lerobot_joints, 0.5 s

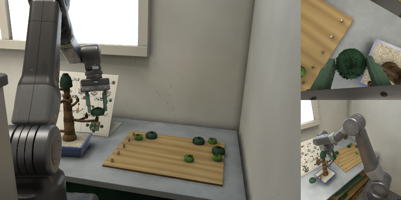R joints -6 41 77 -7 81 -17, 538 -38 185, -31 -15 -94, -43 90 0, 53. Torso joints 465. Base. Camera -518 -308 555, 95 5 -29, 6 -100 2
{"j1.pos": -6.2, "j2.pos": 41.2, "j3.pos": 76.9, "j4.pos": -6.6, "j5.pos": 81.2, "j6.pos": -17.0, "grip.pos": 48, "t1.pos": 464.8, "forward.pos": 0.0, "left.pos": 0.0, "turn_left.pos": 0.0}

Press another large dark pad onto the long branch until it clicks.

{"j1.pos": -6.5, "j2.pos": 42.0, "j3.pos": 78.1, "j4.pos": -6.5, "j5.pos": 79.3, "j6.pos": -16.5, "grip.pos": 40, "t1.pos": 464.8, "forward.pos": -0.1, "left.pos": 0.0, "turn_left.pos": 0.0}
